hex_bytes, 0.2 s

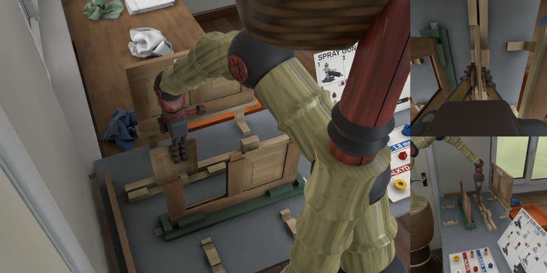R -116 906 790, 0 100 0, -36 1 93, 12. Camera 1841, -3 72 69, 100 4 0

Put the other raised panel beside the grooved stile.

8037FB644800800800FE1
